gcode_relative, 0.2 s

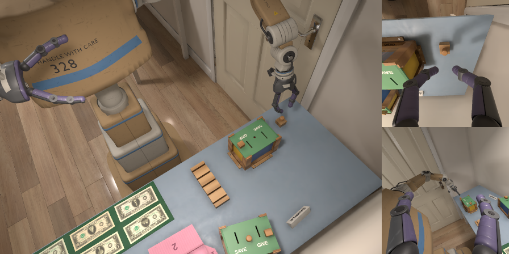R 280 -29 1349, 15 98 -14, 89 -20 -41, 126, tips 0 -74 146, 0 74 147. L 422 560 895, 30 1 -95, -3 100 0, 28, tips 0 23 146, 0 -22 147. Base. Camera 800 45 1770, -49 17 -86, 49 87 -11

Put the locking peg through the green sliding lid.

T1 G91 G1 X0.1 Y-0.4 Z0.0
T2 G91 G1 X-0.1 Y-0.4 Z-20.8
